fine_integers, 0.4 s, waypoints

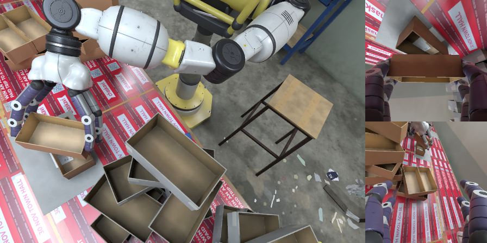R 616 -667 258, 62 55 -56, 79 -44 43, 202, tips 30 -117 235, 29 116 235, -29 116 235, -29 -116 235. L 967 -95 135, 66 25 -71, -35 94 0, 189, tips 30 107 237, 29 -108 237, -29 -103 237, -29 102 238. Camera 1055 262 762, -47 -8 -88, -48 86 18
61596,-66659,25786,-21760,-16054,-14207,20170,2950,-11662,23464,2948,11641,23470,-2948,11641,23470,-2948,-11639,23471,96668,-9481,13544,-4258,23324,1769,18911,2955,10656,23696,2948,-10814,23718,-2948,-10338,23719,-2948,10233,23777

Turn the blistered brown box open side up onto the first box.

61643,-66643,25775,-21749,-16046,-14225,20170,2950,-11659,23465,2948,11634,23473,-2948,11634,23473,-2948,-11634,23473,96823,-9439,10529,-4156,23251,1720,17410,2954,9930,23899,2948,-9869,24021,-2948,-8942,24019,-2948,9151,24037
